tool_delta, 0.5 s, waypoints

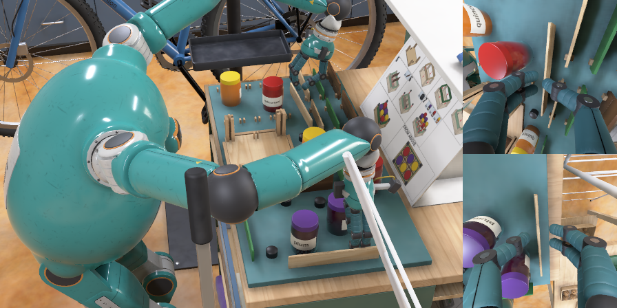R 214 963 956, 1 100 -9, 11 -9 -99, 27, tips 0 -23 145, 12 21 146, -12 21 146. L 156 963 1533, -36 93 -8, 91 37 20, 5, tips 0 12 143, 12 -10 145, -12 -10 145. Base. Camera 1935, -2 62 79, 100 4 0

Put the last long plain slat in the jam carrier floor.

R500500500500500500501t500500500i500500500m500500500 L500516542501500500508t500504502i500495501m500495501 B500500500
